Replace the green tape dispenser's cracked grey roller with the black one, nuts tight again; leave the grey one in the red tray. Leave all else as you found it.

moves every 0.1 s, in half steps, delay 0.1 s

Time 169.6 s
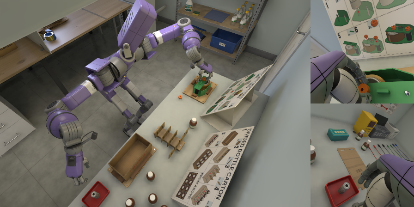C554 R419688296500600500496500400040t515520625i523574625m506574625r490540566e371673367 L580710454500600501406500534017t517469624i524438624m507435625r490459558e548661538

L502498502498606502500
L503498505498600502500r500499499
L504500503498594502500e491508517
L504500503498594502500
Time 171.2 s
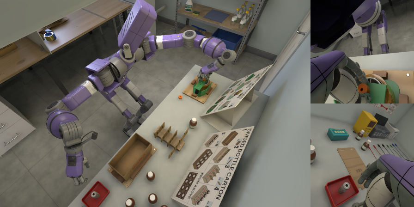C554 R419688296500600500496500400040t515520625i523574625m506574625r490540566e372674367 L581710455500600499600500492017t516469624i524438624m506435625r490457556e554662499

hold
Lt497479492i499508498m500513495
Lt496482493i499507498m500511495
Lt498488496i499504499m500508497
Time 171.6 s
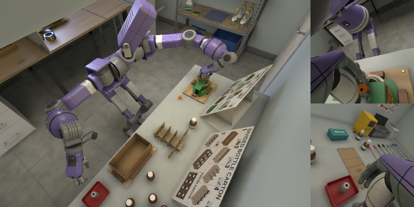C554 R419688296500600500496500400040t515520625i523574625m506574625r490540566e371673367 L581710454500600500599500487018t514469624i524438625m506434625r490457556e554661498

L500500498500496500500t500496499i499501499m500503499
L500496498500488500500t501500500i500499500m499500500
L500488500500476500500t501501500i500499500m500499500
L500480500500460500500t501501500i500499500m500499500e498488532
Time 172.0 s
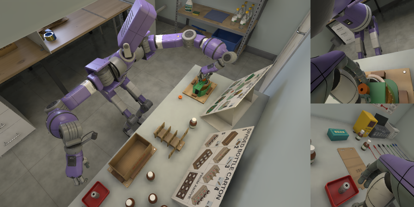C554 R419688296500600500496500400040t515520625i523574625m506574625r490540566e371673367 L581709454500600500600500496022t515471624i524436625m505433626r490457556e554661499

L500482500500428500500t500502500i500498500m500498500e500486563
L500492502500398500500t500506500i500495500m500496500r500501502e497488601
L500496502500384500500t500506500m500497499r500502506e491500622
L498500502500382502500r500503507
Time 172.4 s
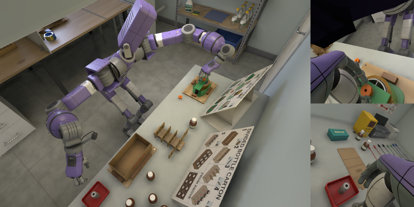C554 R419688296500600500496500400040t515520625i523574625m506574625r490540566e372674367 L581706454501600501582499557030t515476624i524432625m506429625r490458558e553659517

L498500500498382502500i500498501m501500500r500502506
L500498500498382500500r500501504
L500500502498388500500i500499500r500500503
L498500500496396499500
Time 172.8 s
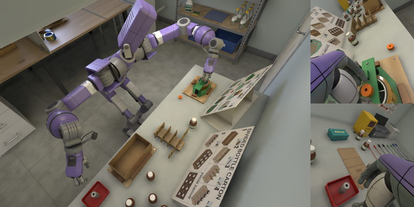C554 R419688296500600500496500400040t515520625i523574625m506574625r490540566e372674367 L580706455500600502514498599032t515477624i524430626m507429625r490460565e547660539

L498500500498400500500e478514549
L498500498498406500500e490528529
L500502498500406500500e500528512
L500500500500400498500e510522492
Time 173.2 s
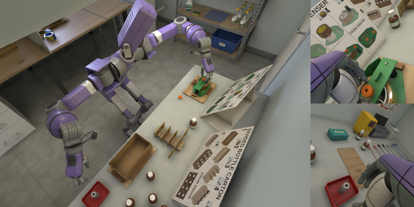C554 R419688296500600500496500400040t515520625i523574625m506574625r490540566e372674367 L580707454499600501447499585033t515477624i524429625m507429625r490460566e544665545

L500498500500396498500
L500500498500390500500
L503500496500384500500e529470420
Re502500500 L502500498500384500500
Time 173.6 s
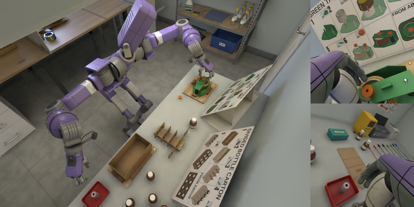C554 R419688296500600500496500400040t515520625i523574625m506574625r490540566e372674367 L580706454499600499403499523033t515477624i524429625m507429625r490460566e549663536

L502500500502382498500
L500500500504380501500e520468386
L498504500504382501500e508462392
L498500500504380501500e496450391
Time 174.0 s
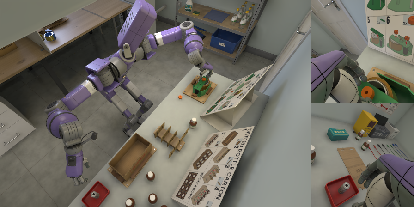C554 R419688296499600500496500400040t515520625i523574625m506574625r490540566e372674367 L581707454500600498418499442033t515477624i524429625m507429625r490460566e553656515

L500498500504382501500e487448400
L500498502502380500500e485462410
L500500500502386500500e486482424
L500512500502416500500
